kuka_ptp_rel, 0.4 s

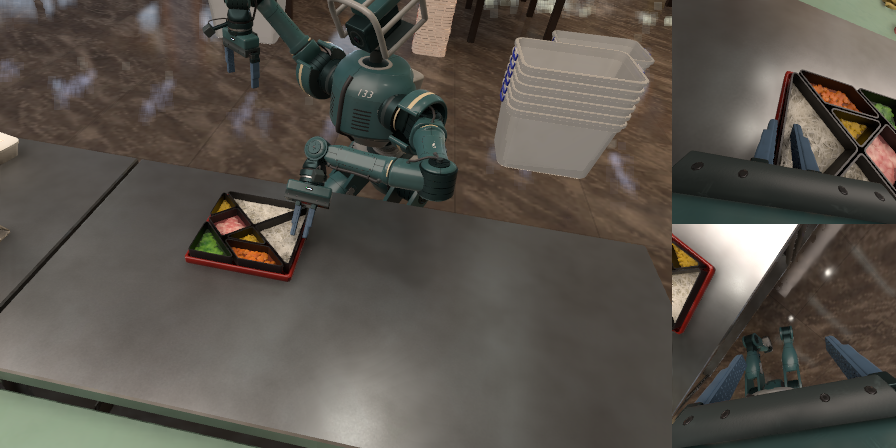R joints 151 36 -118 97 -43 98 -128, 378 -175 255, 0 0 -100, 0 -100 0, 110. L joints 100 48 -100 120 -130 97 111, 508 255 45, 60 40 -69, 62 -78 8, 20. Torso joints 256. Base. Camera 1071 940 837, -54 -54 -65, -75 66 7

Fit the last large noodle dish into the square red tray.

R: PTP_REL {A1 -0.06, A2 -0.06, A3 -0.01, A4 -0.01, A5 -0.02, A6 -0.05, A7 0.01}
L: PTP_REL {A1 8.66, A2 1.05, A3 5.75, A4 2.30, A5 10.50, A6 6.55, A7 -3.89}
L: GRIP(63.8)
